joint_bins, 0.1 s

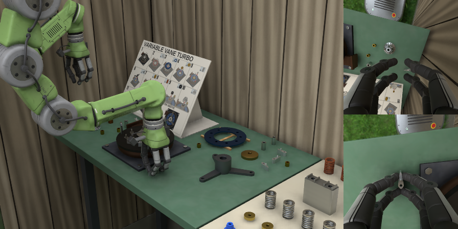R joints 3 -21 35 78 143 113 55, 405 -213 16, 0 0 -100, 7 100 0, 2, tips 18 -9 147, 18 9 147, -18 6 146, -18 -6 146. L joints 14 -26 66 75 117 152 24, 425 283 187, 0 0 -100, -21 98 0, 13, tips 18 14 147, 18 -15 147, -18 -14 146, -18 14 147. Torso joints 836. Base. Camera -365 -1290 773, 56 72 -40, 78 -62 -3

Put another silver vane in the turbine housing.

128 128 128 128 128 128 128 0 128 128 128 128 128 128 128 128 128 128 128 128 128 128 128 128 128 128 128 26 128 128 128 128 128 128 128 128 128 128 128 128 128 128 128 128
